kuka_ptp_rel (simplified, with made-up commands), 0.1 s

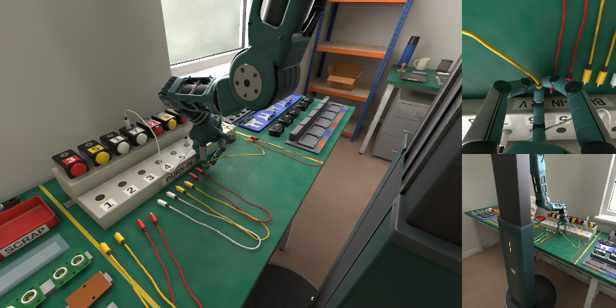R joints 5 6 72 -35 -98 -62, 361 -85 30, -1 0 -100, 52 85 0, 12, tips 0 -14 152, 12 7 152, -14 8 152. Torso joints 830. Base. Camera -12 304 442, 48 -66 -58, -80 -60 2

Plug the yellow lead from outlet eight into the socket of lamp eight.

PTP_REL {A1 0.00, A2 -0.12, A3 0.38, A4 -0.02, A5 -0.21, A6 -0.15}
GRIP(0.0)
